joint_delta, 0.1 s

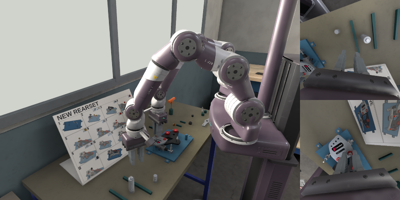R joints -33 29 32 87 0 31 166, 399 34 79, 0 0 -100, 73 -68 0, 19. L joints 13 27 26 98 0 29 -61, 433 277 101, 0 0 -100, 73 68 0, 27. Torso joints 731. Base. Camera 228 864 623, 23 -89 -39, -97 -25 0

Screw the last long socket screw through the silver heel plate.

R522452508544500498448500 L499499500501499500501500
